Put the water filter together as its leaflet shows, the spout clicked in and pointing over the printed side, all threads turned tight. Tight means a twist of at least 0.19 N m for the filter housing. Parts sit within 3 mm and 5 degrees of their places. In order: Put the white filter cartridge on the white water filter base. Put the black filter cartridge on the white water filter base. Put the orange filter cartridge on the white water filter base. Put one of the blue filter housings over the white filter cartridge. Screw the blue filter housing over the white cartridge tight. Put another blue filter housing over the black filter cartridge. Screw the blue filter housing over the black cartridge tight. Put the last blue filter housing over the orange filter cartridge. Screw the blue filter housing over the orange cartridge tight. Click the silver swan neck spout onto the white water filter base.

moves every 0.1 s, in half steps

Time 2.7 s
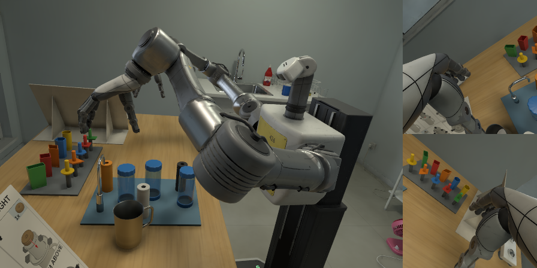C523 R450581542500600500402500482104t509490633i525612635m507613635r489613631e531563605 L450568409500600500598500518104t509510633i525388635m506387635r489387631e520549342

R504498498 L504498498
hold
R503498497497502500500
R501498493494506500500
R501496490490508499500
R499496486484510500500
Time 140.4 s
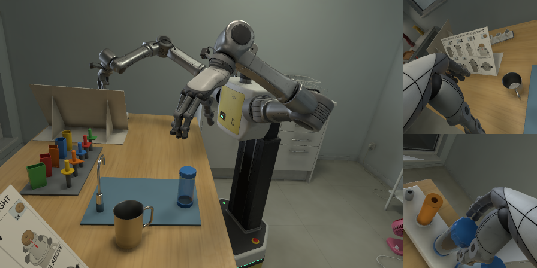C523 R366606630500600501442500581067t512508634i525592636m507592636r489544570e449538668 L502559403500600500563500578104t509510633i525388635m506387635r489387631e592554445

R503498503497390500500e539510604
R503498503496390502500t500501500r500500501
R503498500496392502500
R501498501496394502500e531520562
R500496503496396502500
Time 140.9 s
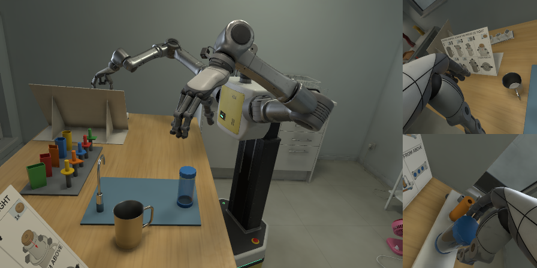C523 R367607630501600501400501492066t512509634i525592636m507592635r489544571e458542691 L502559403500600500563500578104t509510633i525388635m506387635r489387631e592554445

R500494503496404502500
R500496503497412503500
R499496501499414501500e479540497
R499496501497410500500e462560485
R501498501497406500500
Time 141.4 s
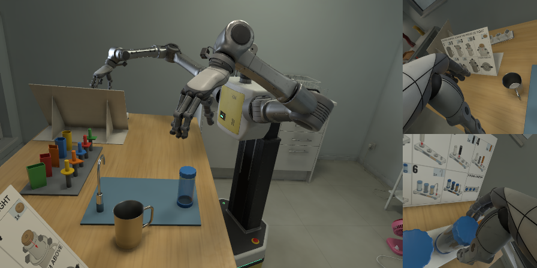C523 R366606630500600501435501424066t512510634i525592636m507592635r489544571e456551694 L502559403500600500563500578104t509510633i525388635m506387635r489387631e592554445

R501498501499400499500
R501496499499396499500
R503498497499412499500
R503498497499430499500
R503496500501438499500e451532374
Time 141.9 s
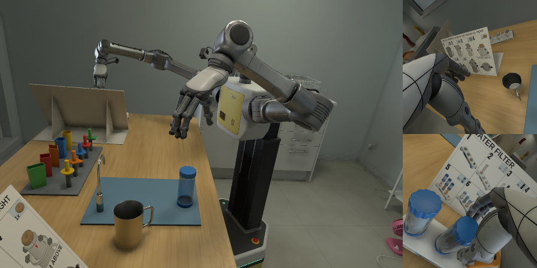C523 R366606630499600499522499402066t512510634i525592636m507592635r489544571e442561672 L501559403500600500563500578104t509510633i525388635m506387635r489387631e592554445

R504498501501450499500
R508506499501474496500
hold
hold
hold
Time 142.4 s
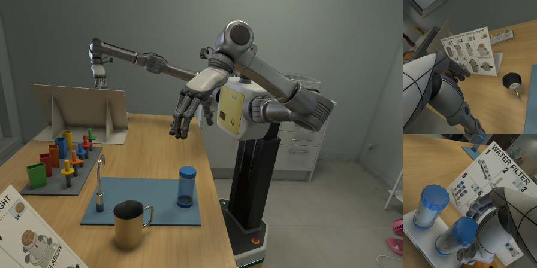C523 R366606630500600499544499410066t512510634i525592636m507592635r489544571e436564655 L502559403500600500563500578104t509510633i525388635m506387635r489387631e592554445

hold
hold
hold
hold
R507498501
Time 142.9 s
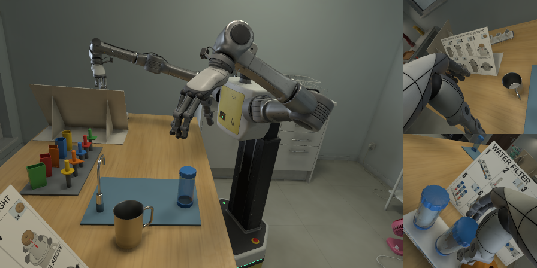C523 R366606630501600500544499410066t512510634i525592636m507592635r489544571e436564655 L502559403500600500563500578104t509510633i525388635m506387635r489387631e592554445

hold
hold
R507500501499502501500t500501500m500499500
Rt501505500i500496500m500495500
R506498502500504500500
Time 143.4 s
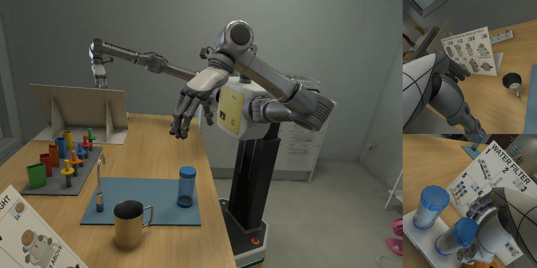C523 R366606630500600499543499410063t512511634i525591636m507591635r489544571e437564658 L502559403500600500563500578104t509510633i525388635m506387635r489387631e592554445

R504498501500504500500t501505500i500496500m500495500
R504500501500504500500t501504500i500495500m500495500
R504500501500504500500t501504500i500495500m500495500
R506498502499504501500t501504500i500495500m500495500
R506498502499508501500t500499500i500499500m500499500
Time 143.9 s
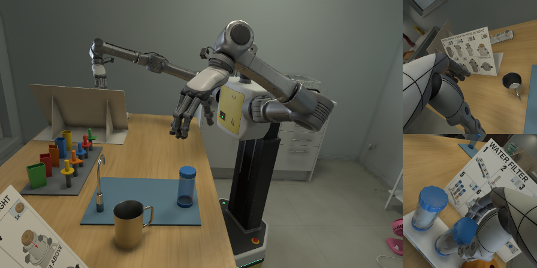C523 R366606630500600500540500408051t513517634i525584636m507584636r489544571e438564662 L502559403500600500563500578104t509510633i525388635m506387635r489387631e592554445

R503498503500536500500t500506499i500497499m500497499r500500499
R503498503500566500500t501513498i500494499m500494498r500500497
R506498505499588501500t501518498i499492499m499492498e554480623
R504498504499602501500t501517498r500500497e563470610
R506498502497604500500t501516498i499490499m500490498r500500497
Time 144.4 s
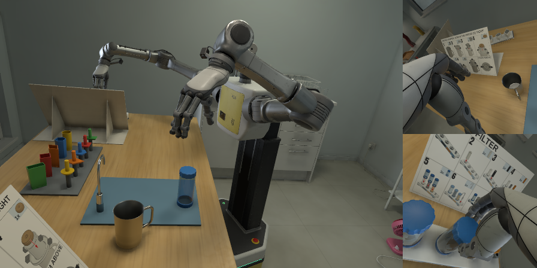C523 R366606630500600502477502403049t513519634i525584635m507584635r489544568e449560688 L502559404500600500563500578104t509510633i525388635m506387635r489387631e592554445

R504500501496598502500t501516498m500490498r500500497
R504500501497596503500t501515498r500500497
R506500500499594501500t501516497r500501497e524480521
R506500500499594501500t501516497r500501497
R504500501499600501500t501516497r500501497
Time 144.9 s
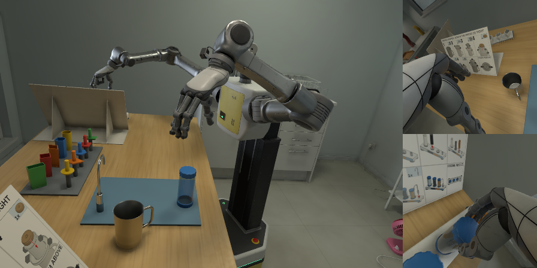C523 R366606630501600500413501451049t513520634i526584636m507584635r489544564e458554698 L502559403500600500563500578104t509510633i525388635m506387635r489387631e592554445

R503500500501606501500t500515497e475492462
R503500500501608501500t500515497r500501498
R503500500501610501500t500515497
R501500501503610500500t500515497r500501499e449490407
R501500501501610499500t500516497e451484392
